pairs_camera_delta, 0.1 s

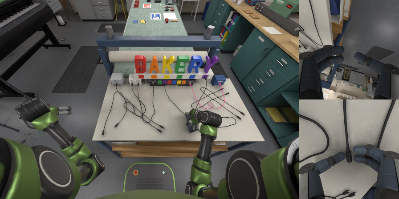R 270 170 784, -6 58 81, 28 79 -54, 16, tips 0 -16 128, 12 17 130, -12 17 131. L -488 74 663, 12 10 99, -98 19 10, 21, tips 0 20 130, 12 -18 131, -12 -18 131. Base. Head 0 55. Camera 739, 0 -57 -82

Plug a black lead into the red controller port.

R: position x=-1 y=+5 z=+5 rotation rx=-0.8 ry=-0.2 rz=+0.1 grip=-7 thumb thumb_x=+0 thumb_y=+4 thumb_z=+1 index index_x=+0 index_y=-5 index_z=+0 middle middle_x=+0 middle_y=-5 middle_z=+0 | L: position x=+0 y=-1 z=+1 grip=-1 thumb thumb_x=+0 thumb_y=+0 thumb_z=+0 index index_x=+0 index_y=+0 index_z=+0 middle middle_x=+0 middle_y=-1 middle_z=+0
